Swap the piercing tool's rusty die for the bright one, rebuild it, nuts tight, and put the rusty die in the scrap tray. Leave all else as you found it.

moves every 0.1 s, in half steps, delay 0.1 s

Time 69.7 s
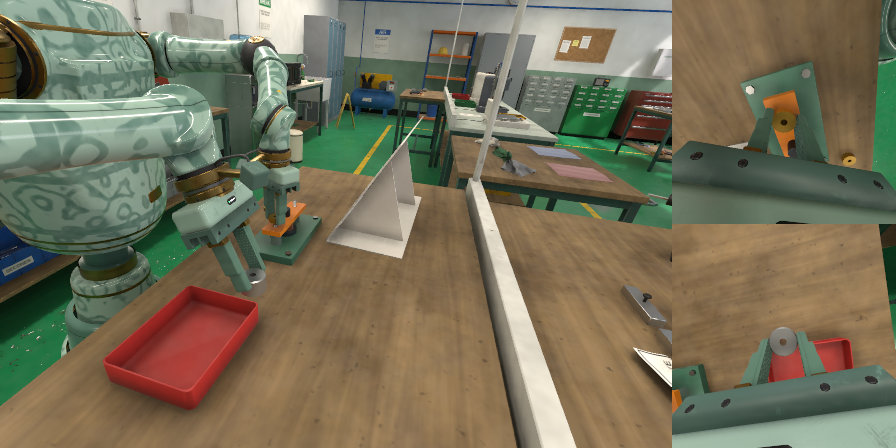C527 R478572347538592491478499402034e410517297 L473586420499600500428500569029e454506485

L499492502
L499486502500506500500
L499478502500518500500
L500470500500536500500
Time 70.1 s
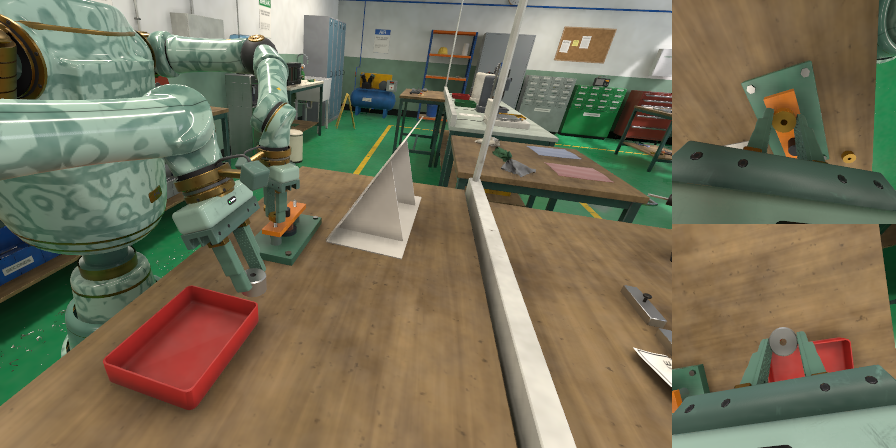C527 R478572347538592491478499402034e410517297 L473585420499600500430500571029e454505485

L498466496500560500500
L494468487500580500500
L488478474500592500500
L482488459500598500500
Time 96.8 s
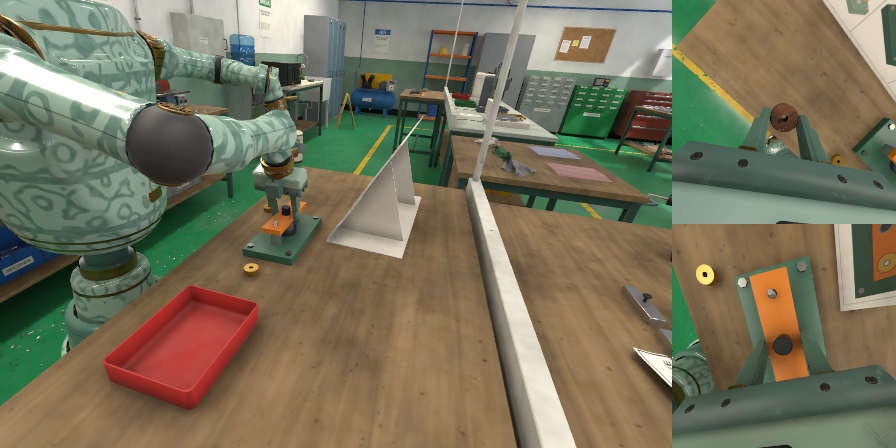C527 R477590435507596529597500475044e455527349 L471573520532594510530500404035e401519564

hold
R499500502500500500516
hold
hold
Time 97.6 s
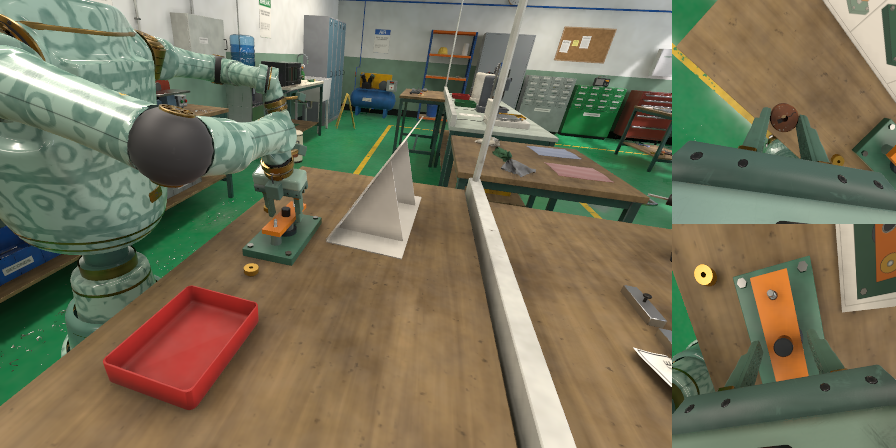C527 R477590435507596529597500475060e455528350 L471573520532594510530500404035e401519564

R498474503
R496464507499500502500
R490458520496498502500
R483460536493498500497
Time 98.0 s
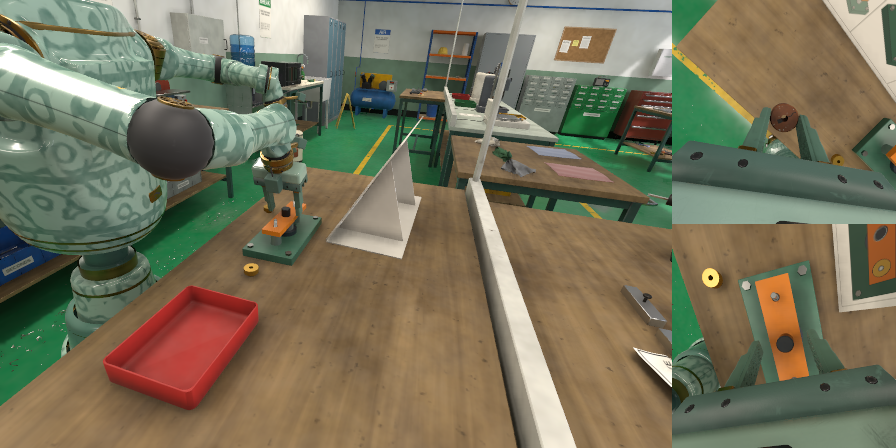C527 R476585436507596528597500475060e456525350 L471573520532594510530500404035e401519564

R475470557487498502500
R467484574485496502496
R464498583484496504500
R461506584484496504497
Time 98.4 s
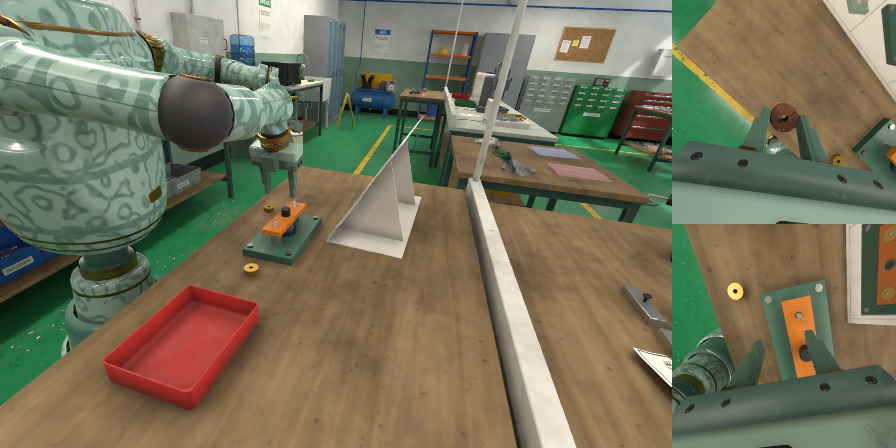C527 R471579447505598521597500477054e459519364 L471573520532594510530500404035e401519564

R464516579485496502500
R467528571485496502500
R470540561486496503500
R476546548486496503500
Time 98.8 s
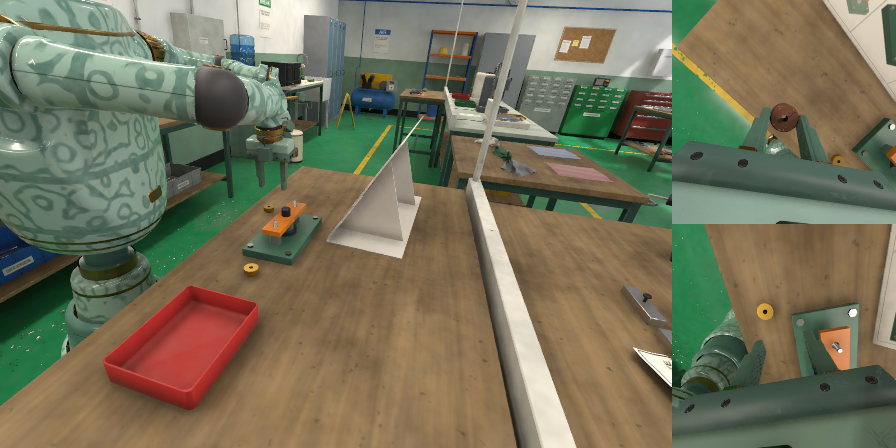C527 R463583464502600508598500480051e457518388 L471573520532594510530500404035e401519564

R486540531492496502500
R491528518496498500500
R496516507
R499506502500500500500
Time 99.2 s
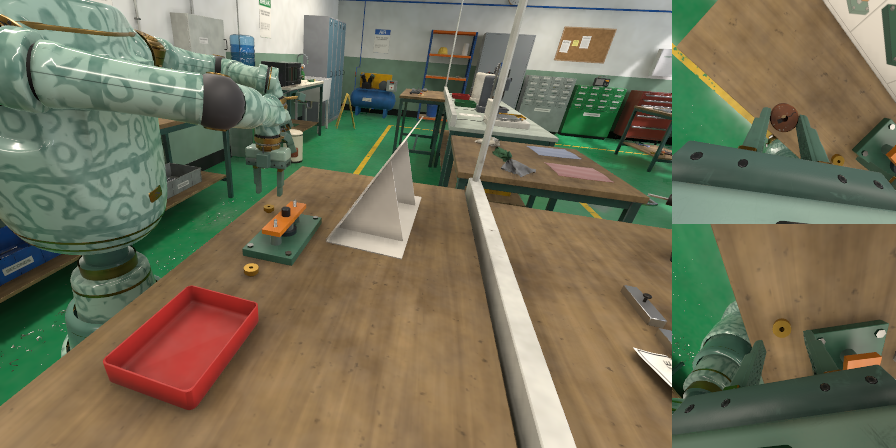C527 R459592472500600500598500482051e453522401 L471573520532594510530500404035e401519564

hold
hold
R498508499500500500496
R498518499500500500493
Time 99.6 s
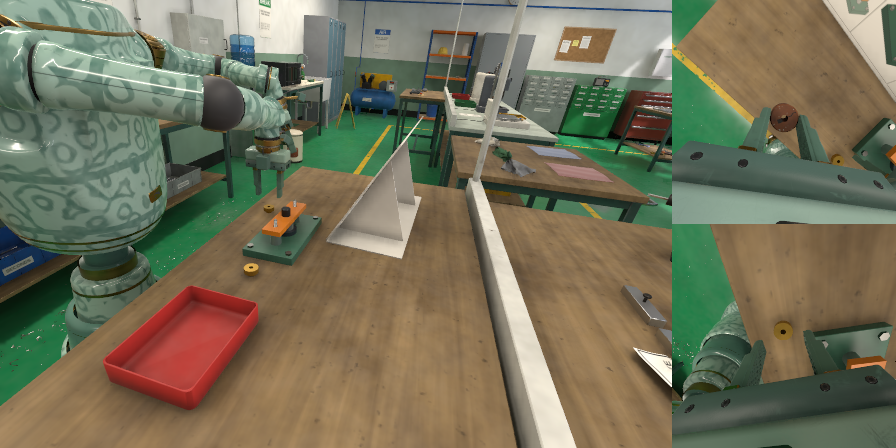C527 R459593472500600500598500482051e452522401 L471573520532594510530500404035e401519564

R498530499
R498536499
R497534501
R497528501
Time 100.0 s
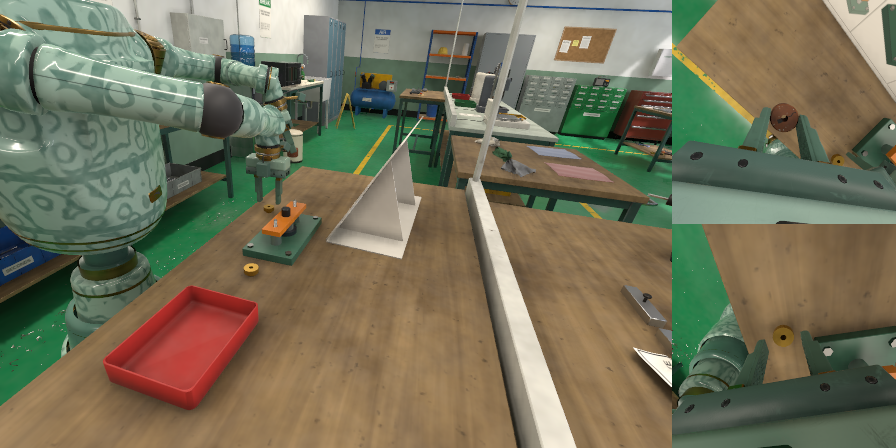C527 R459599472500600500598500482044e451526402 L471573520532594510530500404035e401519564

R498518499
R499510497
R501504498
hold
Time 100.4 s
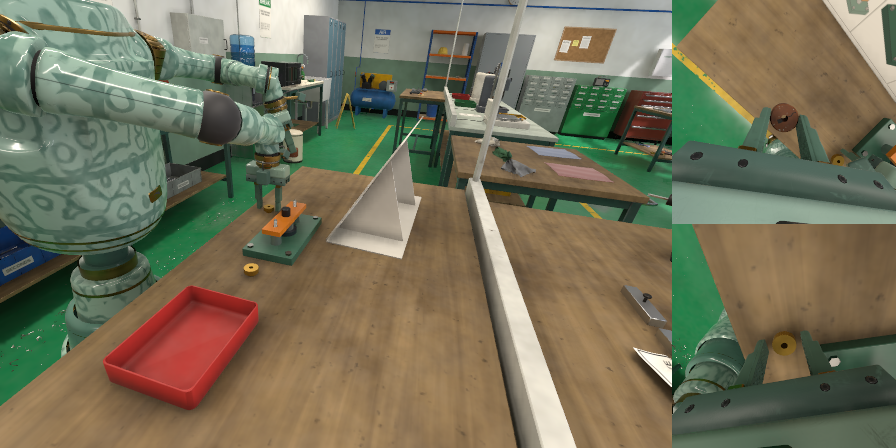C527 R459603472500600500598500482044e450529402 L471573520532594510530500404035e401519564

hold
hold
R498500499500500500478
hold
hold
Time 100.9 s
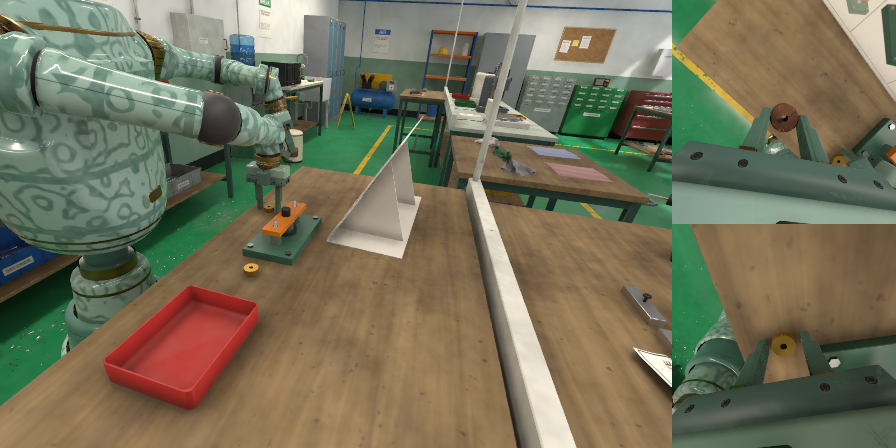C527 R459603472500600500598500482029e450529403 L471573520532594510530500404035e401519564

hold
R498494499
R498486499500500500493
R500472500500494500504
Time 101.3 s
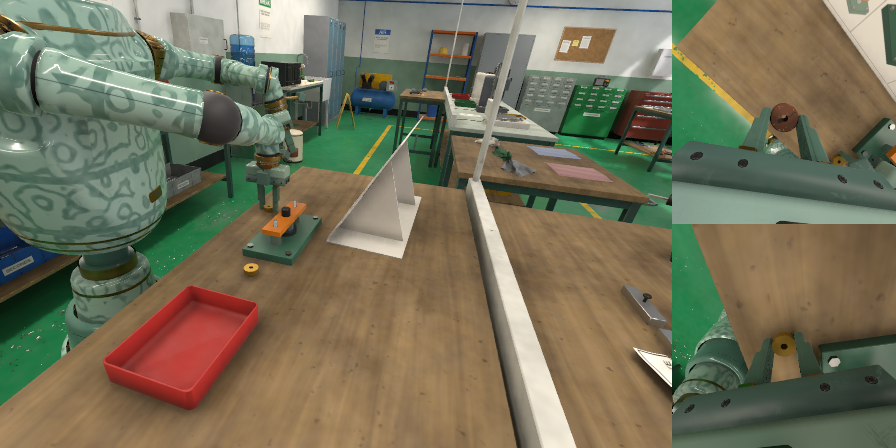C527 R459603472500600500598500482028e450529402 L471573520532594510530500404035e401519564

R500456500500482500500
R501442498500462500500
R504432493500440500500
R508430491499422502500e511450486
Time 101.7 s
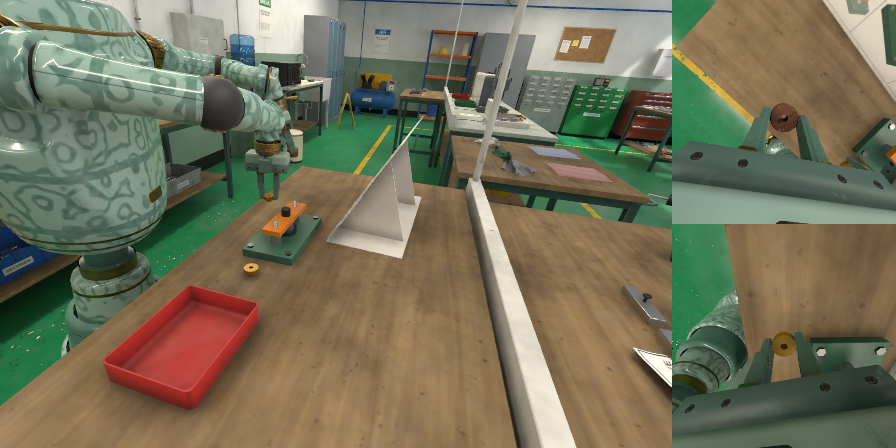C527 R459593472500600500600500503028e452522401 L471573520532594510530500404035e401519564

R511430486499408502500
R518442478499402502500
R527456470501400503500
R536470459501398503500
